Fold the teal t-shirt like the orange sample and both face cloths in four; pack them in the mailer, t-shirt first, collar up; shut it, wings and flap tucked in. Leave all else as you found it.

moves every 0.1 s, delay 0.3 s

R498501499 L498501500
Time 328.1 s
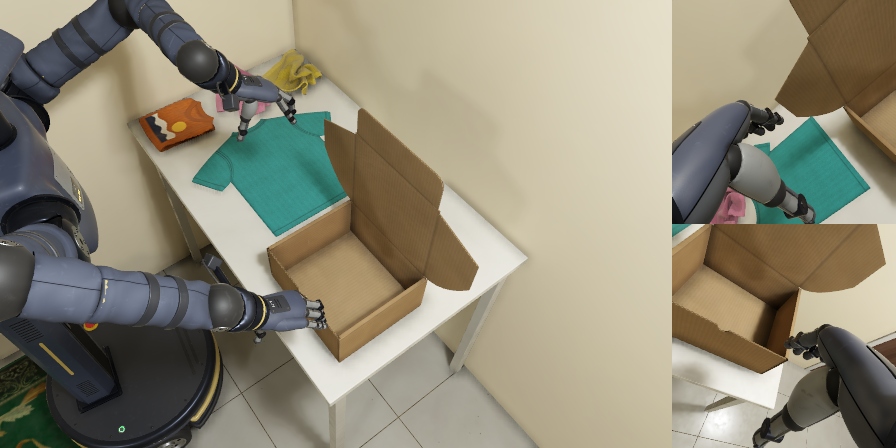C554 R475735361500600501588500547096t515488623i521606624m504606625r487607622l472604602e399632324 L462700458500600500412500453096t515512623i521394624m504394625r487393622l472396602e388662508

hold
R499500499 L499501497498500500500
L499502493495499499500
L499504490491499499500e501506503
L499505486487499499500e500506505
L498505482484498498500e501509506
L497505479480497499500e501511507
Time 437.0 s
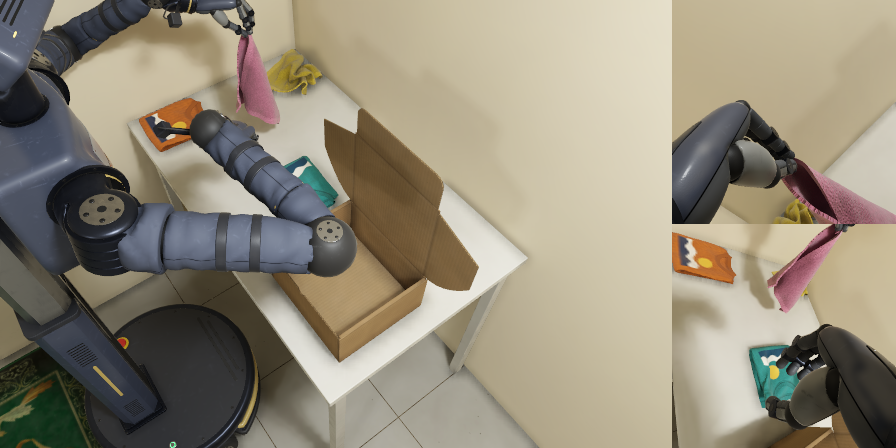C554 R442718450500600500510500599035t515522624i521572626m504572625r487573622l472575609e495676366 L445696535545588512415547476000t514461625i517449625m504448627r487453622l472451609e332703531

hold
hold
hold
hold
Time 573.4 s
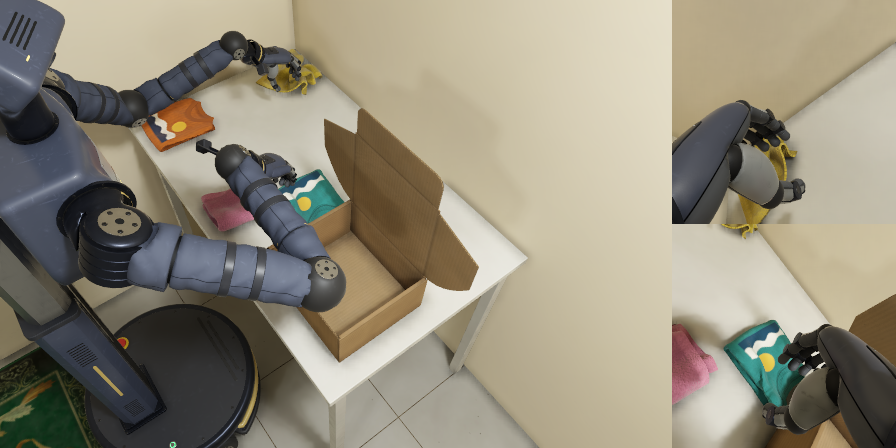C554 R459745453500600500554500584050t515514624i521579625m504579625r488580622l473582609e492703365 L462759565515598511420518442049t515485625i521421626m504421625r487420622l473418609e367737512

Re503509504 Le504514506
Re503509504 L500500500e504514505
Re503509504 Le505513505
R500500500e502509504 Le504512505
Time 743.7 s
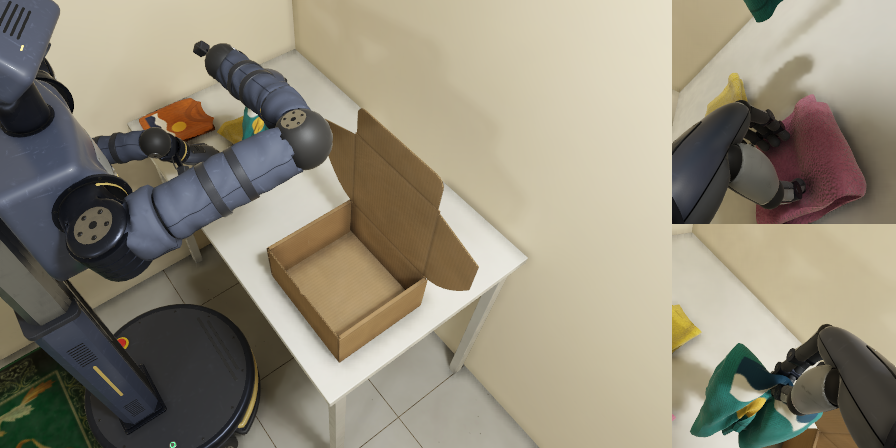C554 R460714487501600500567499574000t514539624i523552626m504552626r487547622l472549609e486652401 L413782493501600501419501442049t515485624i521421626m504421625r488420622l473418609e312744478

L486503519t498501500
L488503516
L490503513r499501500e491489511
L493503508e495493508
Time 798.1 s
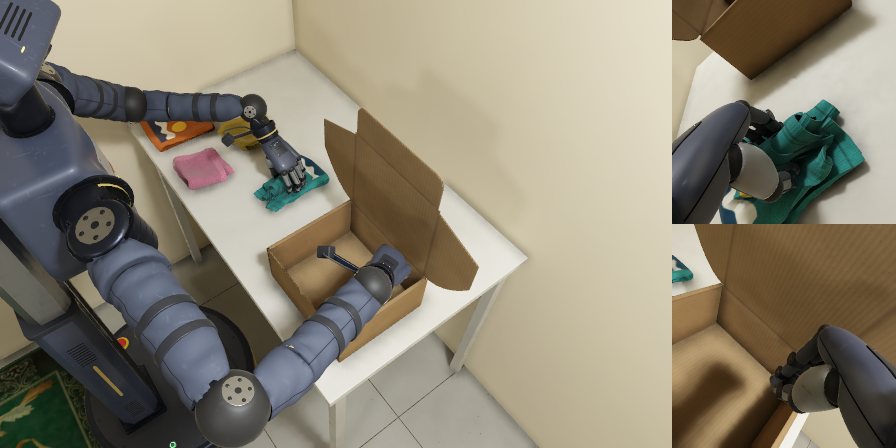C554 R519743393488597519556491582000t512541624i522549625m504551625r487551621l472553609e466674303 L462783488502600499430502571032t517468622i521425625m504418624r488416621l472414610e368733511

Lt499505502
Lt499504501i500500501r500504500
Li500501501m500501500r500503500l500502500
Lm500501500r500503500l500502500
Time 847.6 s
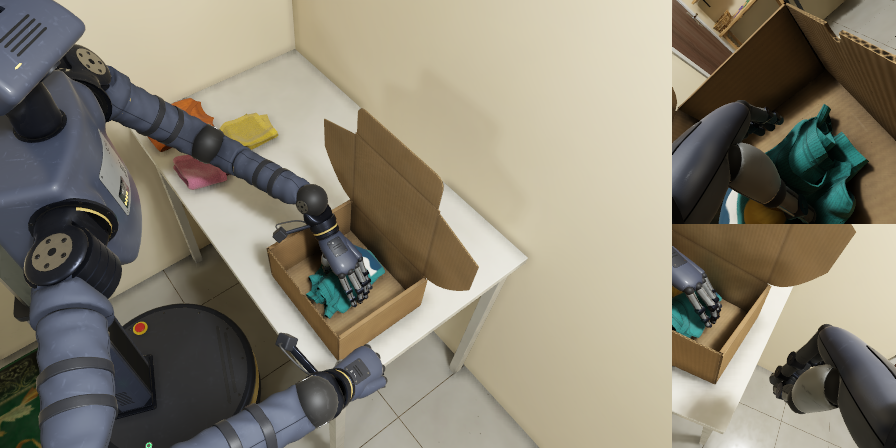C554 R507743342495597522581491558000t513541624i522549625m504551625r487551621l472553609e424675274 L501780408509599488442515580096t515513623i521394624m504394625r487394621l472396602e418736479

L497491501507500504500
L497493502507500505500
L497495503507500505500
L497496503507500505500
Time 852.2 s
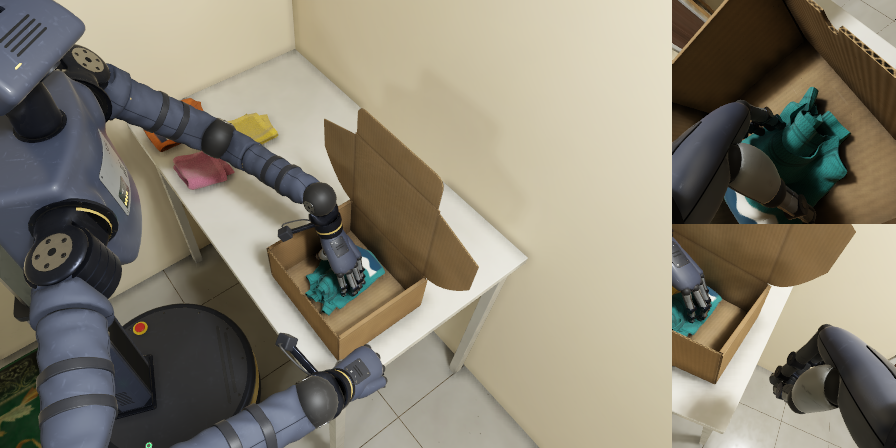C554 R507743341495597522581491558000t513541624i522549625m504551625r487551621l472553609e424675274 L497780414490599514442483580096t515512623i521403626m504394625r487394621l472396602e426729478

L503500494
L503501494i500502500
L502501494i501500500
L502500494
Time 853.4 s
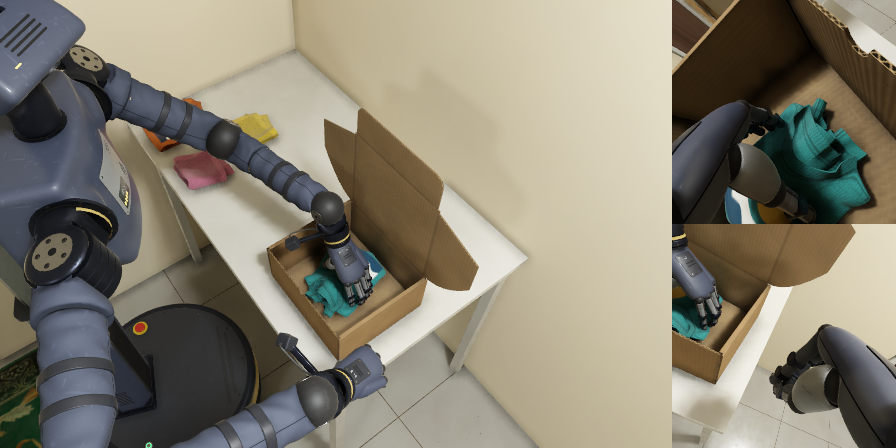C554 R507743342495597522581491558000t513541624i522549625m504551625r487551621l472553609e424674274 L501780408490598514442483580096t515512623i521398625m504394625r487394621l472396602e431725473

L501500496i501500500e507493491
Li500501501
hold
hold
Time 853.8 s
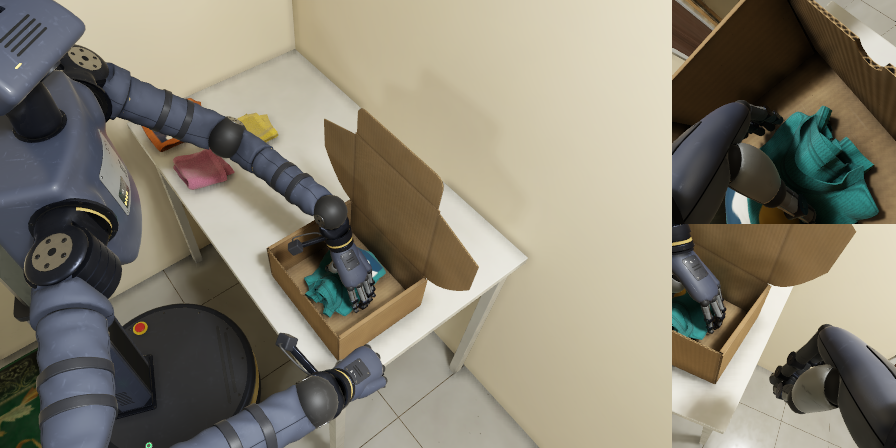C554 R507743341495597522581491558000t513541624i522549625m504551625r487551621l472553609e424674274 L503781406490598514442483580096t515512623i521393624m504394625r487394621l472396602e433722471

hold
hold
hold
hold
hold
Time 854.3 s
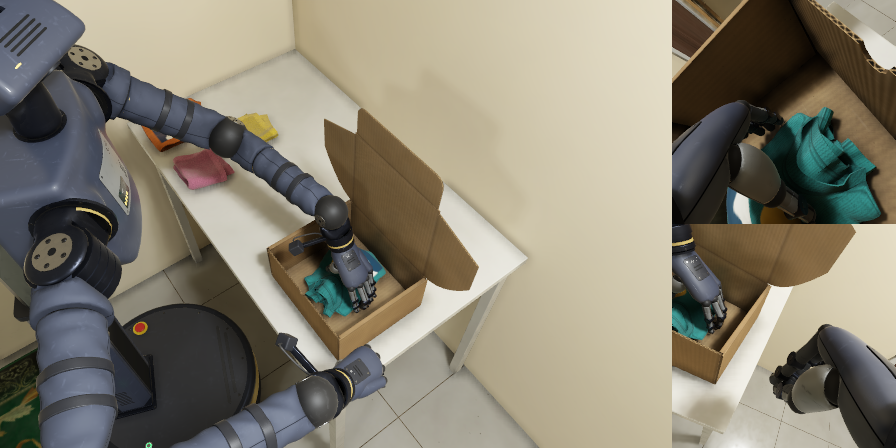C554 R507743341495597522581491558000t513541624i522549625m504551625r487551621l472553609e424674274 L503780406490598514442483580096t515512623i521394624m504394625r487394621l472396602e434722471

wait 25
L498496500t500492501i500512501m500508500r500509500l500506503
L498492499t500489501i500516501m500512500r500512500l500509505e507491499
L498490498t500487501m500511500r500512500e509488500
L497489498t500487500i500511500m500512500r500512500l500506503e508488499
L497489496t500487500i500512500m500512500r500512500l501508503e507490498
L497491495t500487500i500512500m500512500r500512500l501509502e506491497
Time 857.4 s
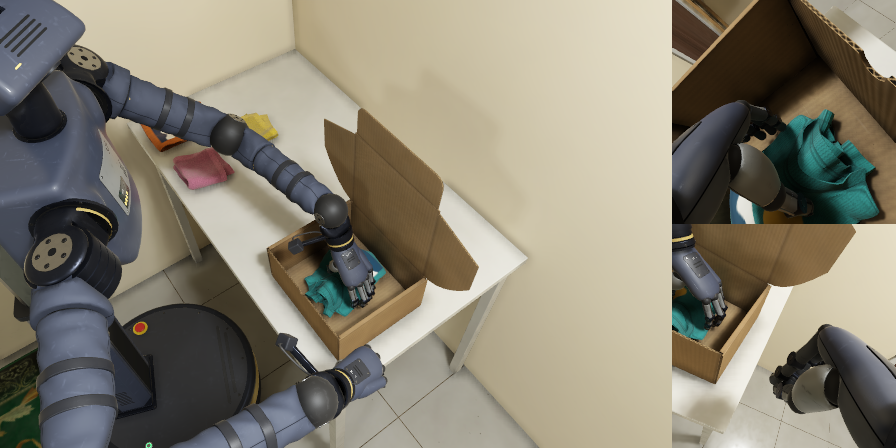C554 R507743341495597522581491558000t513541624i522549625m504551625r487551621l472553609e424675274 L503778406490598514442483580083t515504624i521408625m504403625r487403621l472403606e434720472

L495493491499500499500t500489500i500505500m500512500r500511500l500511501e507490497
L493492488498500499500t500496500i500504500m500505500r500505500l500510500e507488498
L492494487498500499500t500497500m500505500r500504500l500504500e507489497
L492496485t500501500i500501500m500501500r500504500l500505500e507489494
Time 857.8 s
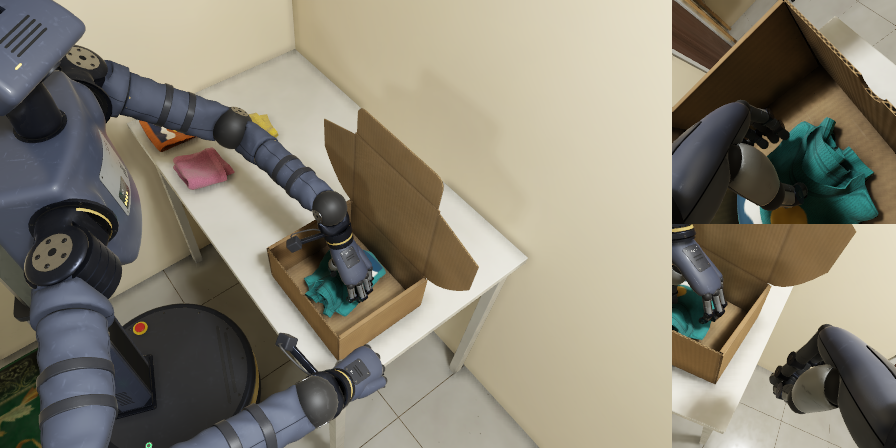C554 R507743342495597522581491558000t513541624i522549625m504551625r487551621l472553609e424675274 L502774404490599514442483580054t515488624i521421625m504417626r488418622l473413609e437717473

L491499484t500494499i500503499m500503499r500506500l500506500e507490491
L491501484t500498500i501500500m500501500r500501500l500501500e504493490
L492503486t500495500i500503500m500502500r500498500
L493504489500500499500t500501500i500499500m500500501
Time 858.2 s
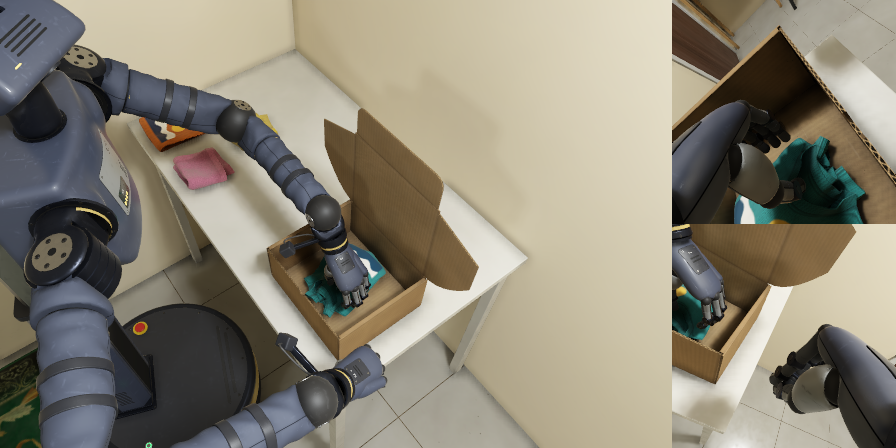C554 R507743342495597522581491558000t513541624i522549625m504551625r487551621l472553609e424675274 L500772399491599512442485580047t515485624i521423625m504422626r488423622l473420609e439712474

L494507493i500499500m500500499
L496508496m500499500
L498509499
L498509500
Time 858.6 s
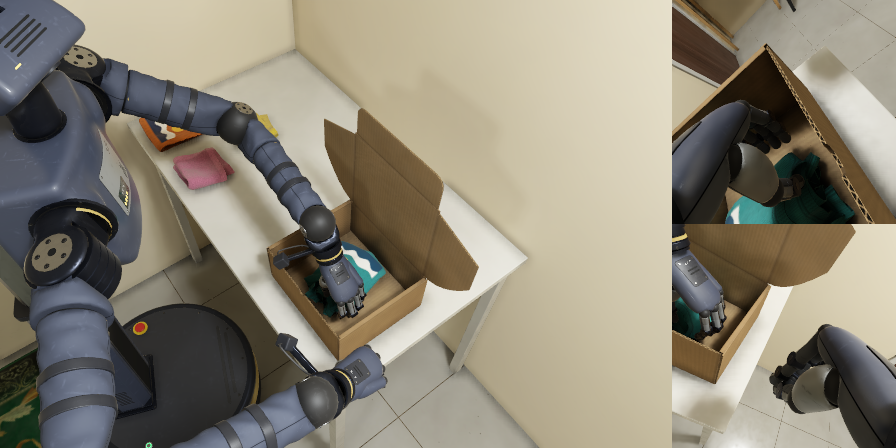C554 R507743341495597522581491558000t513541624i522549625m504551625r487551621l472553609e424674274 L498773392492599512442486580041t516481624i521425625m504424626r488424622l473421609e440711471

L498506500
Lm500501500
hold
hold
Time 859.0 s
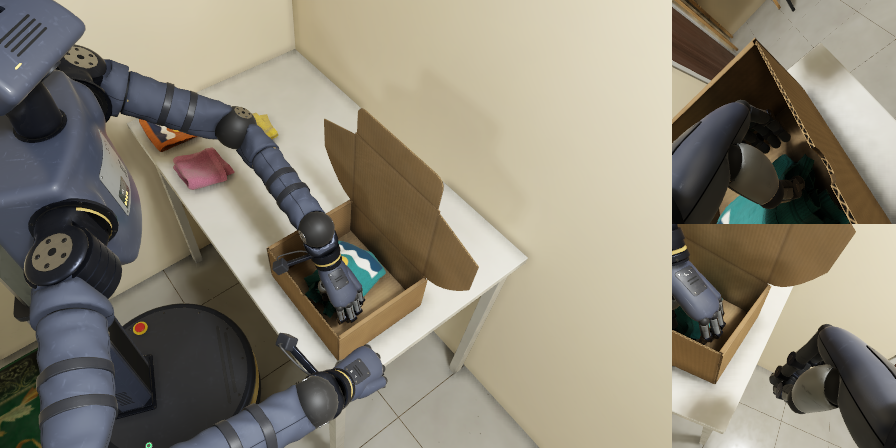C554 R507743341495597522581491558000t513541624i522549625m504551625r487551621l472553609e424674274 L497776391492599512442486580044t515483624i521424625m504423625r488423622l473421609e440713469

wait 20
L499506501
L499512501
L499513501
L499510501
L499506501
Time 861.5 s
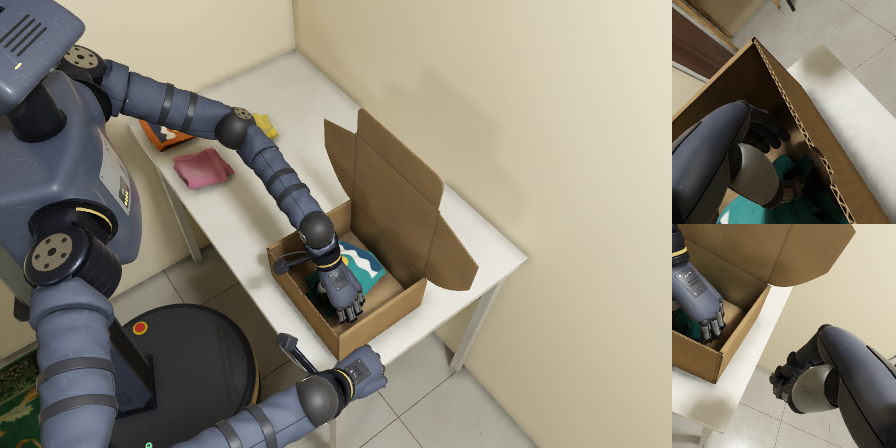C554 R507743341495597522581491558000t513541624i522549625m504551625r487551621l472553609e424674274 L497778392492599512442486580044t515483624i521424625m504424625r488423622l473421609e439713469

L498503500
L498502500
Lt499500501
hold
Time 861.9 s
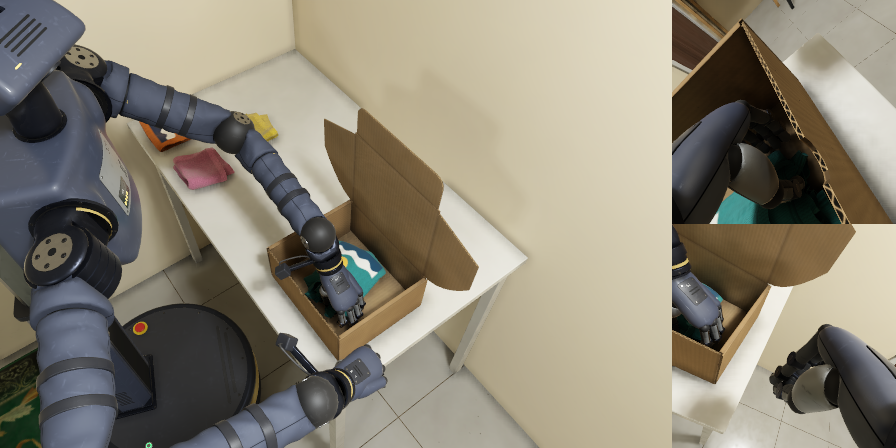C554 R507743341495597522581491558000t513541624i522549625m504551625r487551621l472553609e424674274 L498782392492599512442486580044t515483624i521424625m504424625r488423622l473421609e439715468

hold
L498500499t500494500i500505500m500505500r500505500l500504500
hold
L499500499t500494500m500505500r500505500l500504500
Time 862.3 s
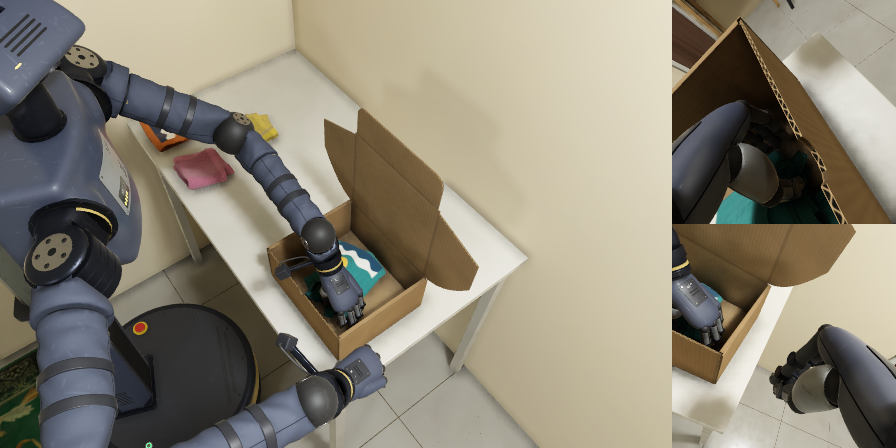C554 R507743341495597522581491558000t513541624i522549625m504551625r487551621l472553609e424674274 L498783392492599512442486580044t515483625i521424625m504424625r488423622l473421609e438715468

L499501499t500494500i500504500m500505500r500505500l500504500
L499501498i500504500m500505500r500505500l500504500
Lt500494500m500505500r500505500l500505500
L499500499t500494500i500504501m500505500r500505500l500505500
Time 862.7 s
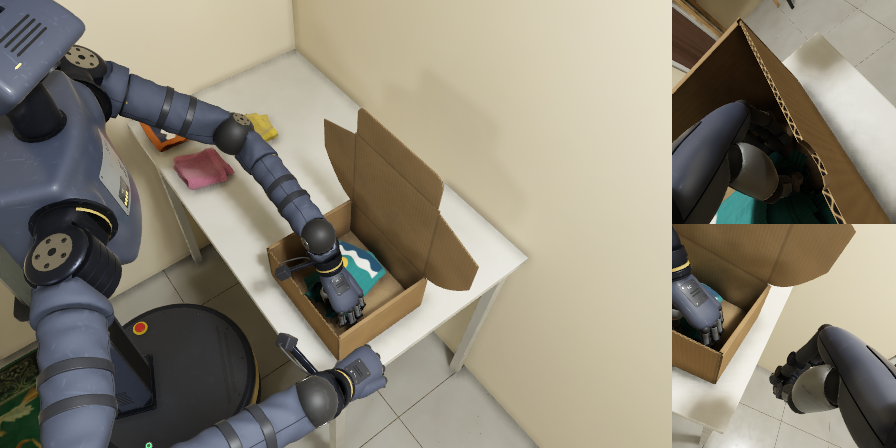C554 R507743341495597522581491558000t513541624i522549625m504551625r487551621l472553609e424674274 L498783391492599512442486580033t515477625i521428625m504429625r488428622l473425609e438715467

L499500499t500494500i500504501m500505500r500505500l500505500
L499500499t500494500i500505500m500505500r500505500l500505500
L499500499t500494499i500508499m500506499r500505500l500505500
L499500498t500494499i500507499m500506499r500505500l500505500
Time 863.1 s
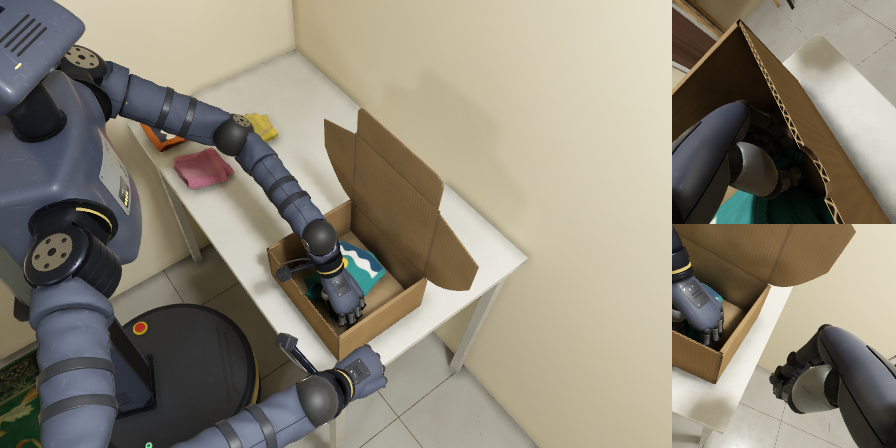C554 R507743341495597522581491558000t513541624i522549625m504551625r487551621l472553609e424674274 L498783391492599512442486580021t515471625i521433626m504436626r488435622l473431609e439715466

L499500498t500494500i500506500m500505500r500505500l500505500
Lt500496500i500505500m500504500r500505500l500505500
Lt500496500i500505500m500504500r500505500l500505500
Lt500494500i500506500m500505500r500505500l500505500
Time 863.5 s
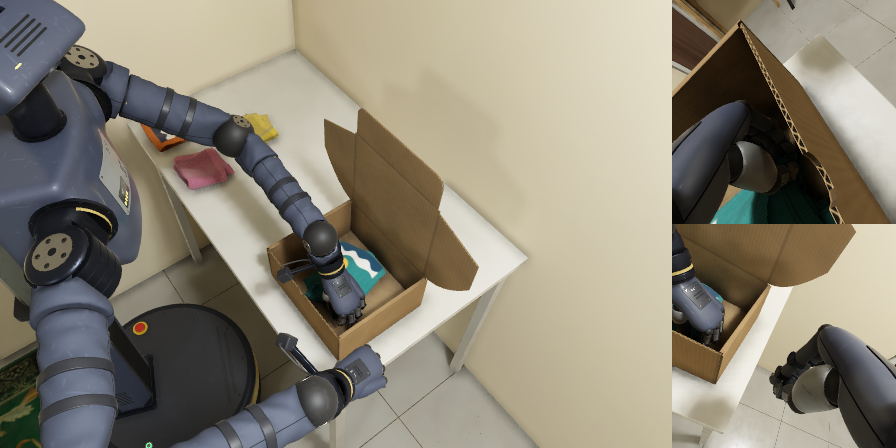C554 R507743342495597522581491558000t513541624i522549625m504551625r487551621l472553609e424674274 L499783390492599512442486580007t515464624i521441625m504442625r488441622l473437609e439715465

Lt500493500i500506500m500505500r500505500l500505500
Lt500491499i500507499m500506500r500506500l500506500
Lt500496498i500508497m500507499r500506500l500506500
Lt501489497m500504498l500505500
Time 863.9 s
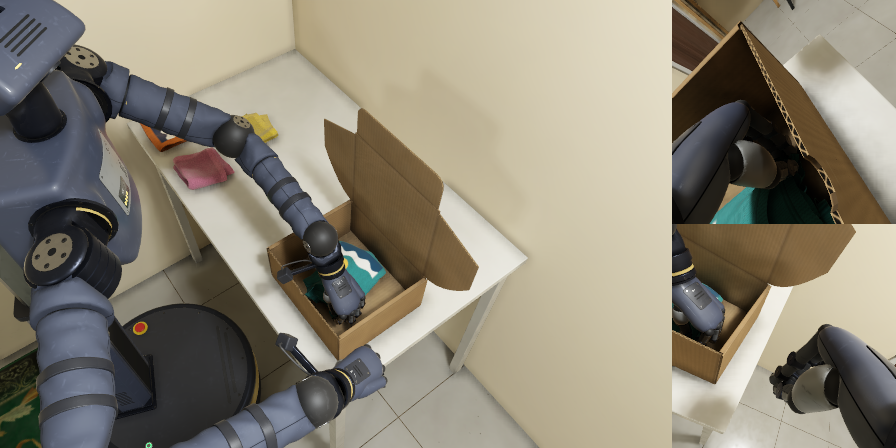C554 R507743342495597522581491558000t513541624i522549625m504551625r487551621l472553609e424674274 L499783390492599512442486580002t515462626i521445627m504446626r487447622l472444609e439715465

Lt502480493i498511496m501505496
Lt503472490i498514495m501506496
Lt503472489m501508496
Lt503472490i498515494
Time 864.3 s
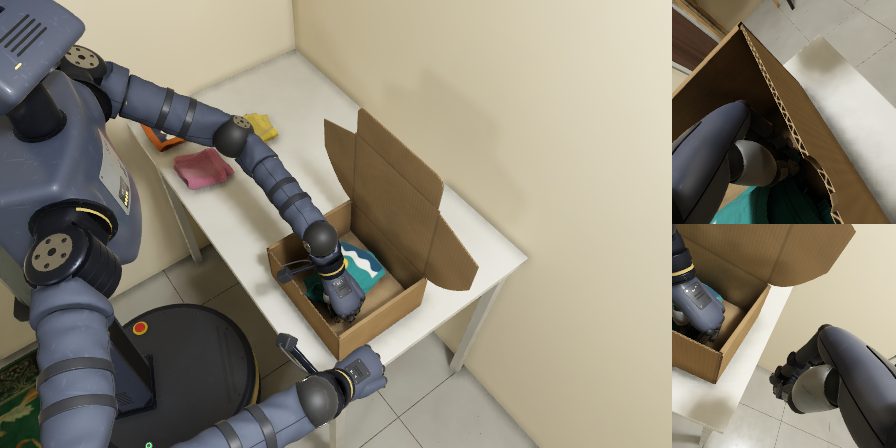C554 R507743341495597522581491558000t513541624i522549625m504551625r487551621l472553609e424674274 L499783390492599512442486580000t515463626i522447626m503448627r487453622l472450610e439715465

hold
hold
hold
hold
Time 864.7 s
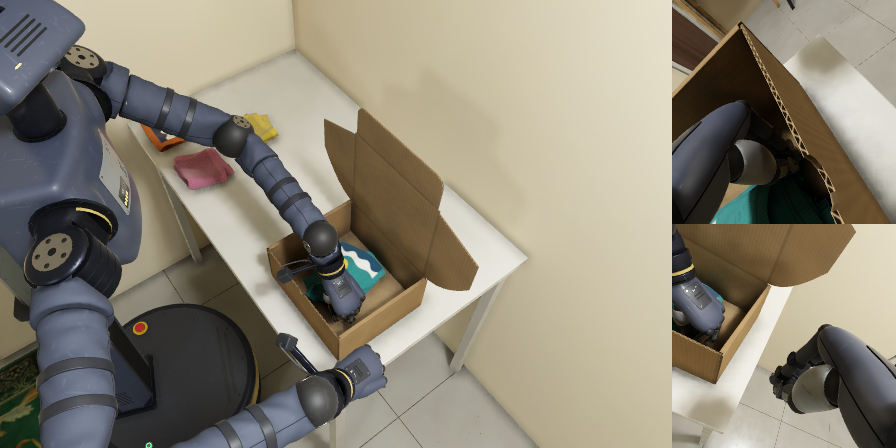C554 R507743341495597522581491558000t513541624i522549625m504551625r487551621l472553609e424674274 L499783390492599512442486580000t515462626i523448626m504448626r487453622l472451610e439715465

hold
hold
hold
Ri501503500
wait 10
Ri500502500
hold
hold
hold
hold
hold
hold
hold
L498497500498500499500
L499495499497500498500
L500495498496500497500
L500495497495500496500
L501497496494500496500
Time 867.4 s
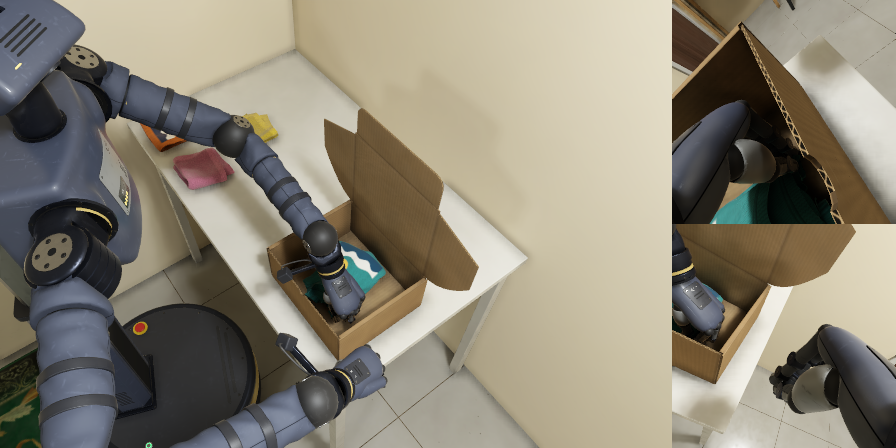C554 R507743341495597522581491558000t513541624i522549625m504551625r487551621l472553609e424674274 L499782390493599511442487580000t515461626i522447627m504447627r487453622l472451610e439715466

L503498495494500496500
L503499494494500496500
L503500495494500495500
L502502496494500495500
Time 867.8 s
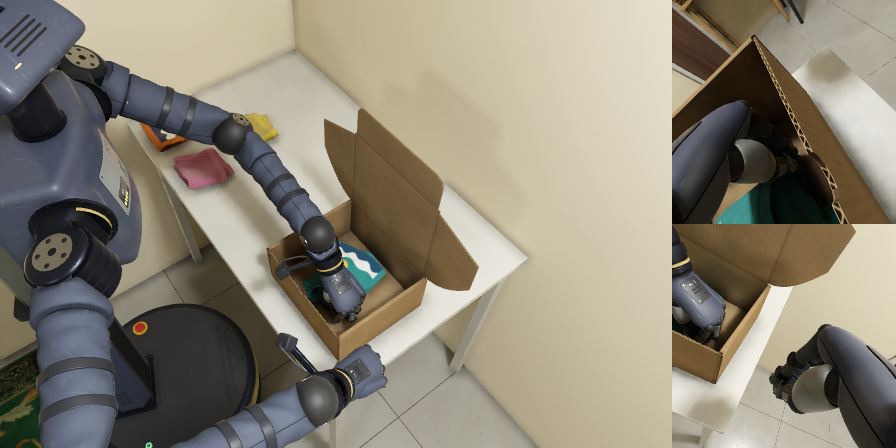C554 R507743342495597522581491558000t513541624i522549625m504551625r487551621l472553609e424674274 L500781388498600503441496581000t515461626i522447627m504447627r487453622l472451610e438716468

L501502496495500496500
Ri501503500 L500502497495500497500e500500498
L499503498496500497500
L499502499
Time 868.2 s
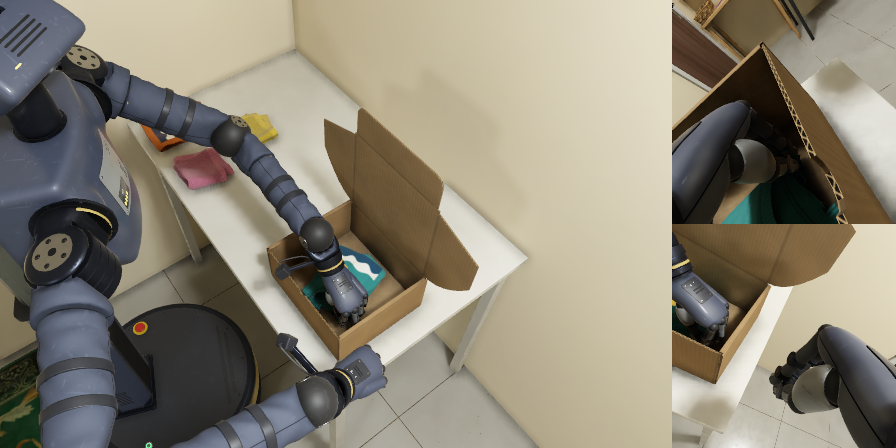C554 R507743341495597522581491558000t513541624i522549625m504551625r487551621l472553609e424674274 L503781386504600494442507581000t515461626i522446627m504447627r487453622l472451610e436719469

L497501499
hold
hold
L497502500t502474490m501508496r500500499
